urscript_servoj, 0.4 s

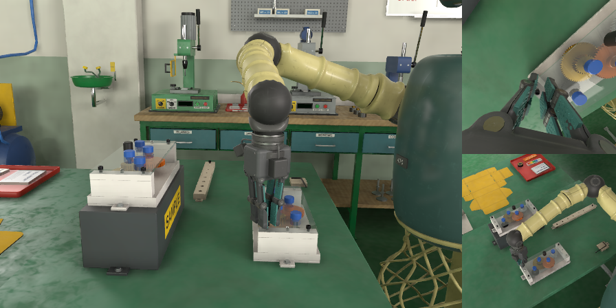R joints 109 3 78 94 109 78 -26, 621 261 945, 0 0 -100, -92 -40 0, 16. Torso joints 553. Base. Camera 761 1029 1271, -9 -97 -25, -100 8 2
servoj([1.9104, 0.0447, 1.3529, 1.6417, 1.9049, 1.3552, -0.4584])
rq_move(219)
set_torso([0.553])
set_base([0.000, 0.000, 0.0000])

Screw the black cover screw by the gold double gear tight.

servoj([1.8461, 0.0444, 1.4195, 1.6201, 1.8449, 1.4245, -1.2619])
set_base([0.000, 0.000, 0.0002])
